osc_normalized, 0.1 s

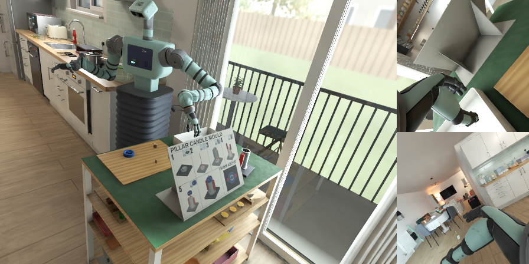R 370 -325 330, 72 66 -20, 68 -74 3, 81, tips 13 -10 103, 18 89 104, 3 90 105. L 274 506 153, -14 1 -99, -41 -91 4, 48, tips 13 -9 105, 20 -70 105, 5 -69 106. Base. Camera 1422 911 723, -87 -28 -42, -37 92 16

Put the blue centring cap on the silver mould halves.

[0.002, -0.001, -0.001, 0.000, 0.000, 0.000, -1.00, 0.000, 0.000, 0.000, 0.000, 0.000, 0.000, 0.000, 0.000, 0.000, 0.087, -0.108, -0.041, 0.017, 0.037, -0.029, -0.29, 0.000, 0.009, 0.000, 0.000, 0.000, 0.000, 0.000, -0.009, 0.000, 0.000, 0.000, 0.000]
